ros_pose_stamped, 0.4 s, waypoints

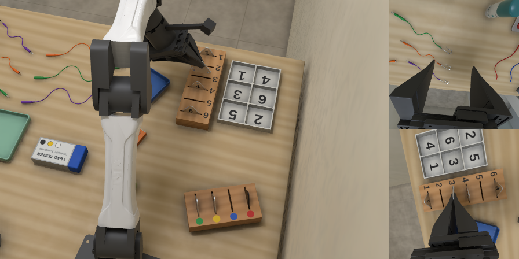R 524 -304 87, 4 -49 -87, -100 -9 1, 1. L 397 296 113, -1 -2 -100, 0 100 -2, 75. Camera -87 -493 890, 47 16 -87, 32 -95 0
right_pose: {position: {x: 0.5242, y: -0.3035, z: 0.0872}, orientation: {x: 0.714, y: -0.652, z: 0.186, w: 0.176}}
right_gripper: {position: 0.0010}
left_pose: {position: {x: 0.3968, y: 0.2960, z: 0.1130}, orientation: {x: -0.002, y: -1.000, z: 0.012, w: 0.004}}
left_gripper: {position: 0.0750}

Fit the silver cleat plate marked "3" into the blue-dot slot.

right_pose: {position: {x: 0.4706, y: -0.3361, z: 0.1035}, orientation: {x: 0.633, y: -0.733, z: 0.160, w: 0.191}}
right_gripper: {position: 0.0000}
left_pose: {position: {x: 0.3967, y: 0.2959, z: 0.1129}, orientation: {x: -0.002, y: -1.000, z: 0.012, w: 0.004}}
